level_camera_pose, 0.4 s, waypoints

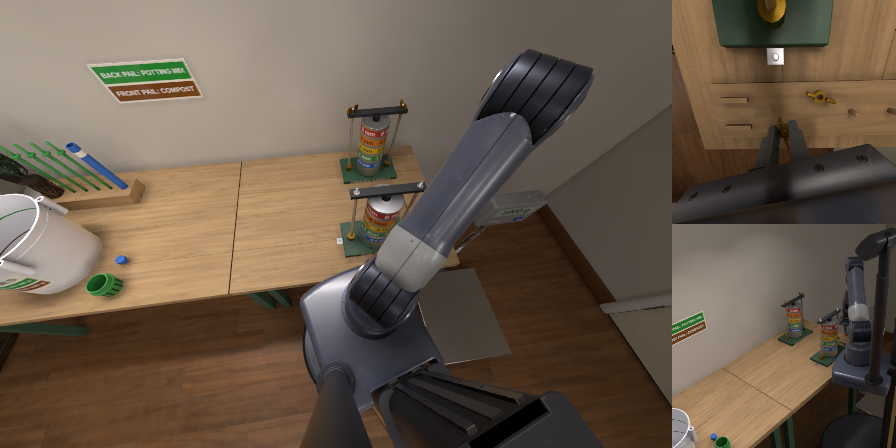R 355 705 406, 0 100 1, -40 0 92, 16. Base. Head -23 61. Camera 1555, 0 87 49, 100 0 0
R589676351500600501460500592016 B500500500 E500500

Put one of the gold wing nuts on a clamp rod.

R582649354500600500503500600009
